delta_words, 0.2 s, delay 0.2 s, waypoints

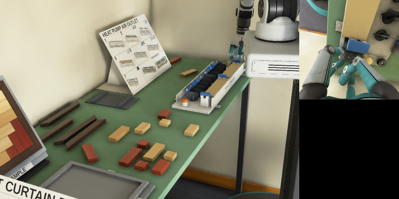R 430 654 1939, -5 100 -8, -38 6 92, 32, tips 0 -25 148, -20 7 93, 17 13 148, -6 25 144, -26 0 143. Base. Camera 688, -1 40 92, 100 3 0

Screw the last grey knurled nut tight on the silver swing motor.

R up 5 away 1 ccw 8 open 5t500500500i500500500m505507499r499500500l500500500 B500500500
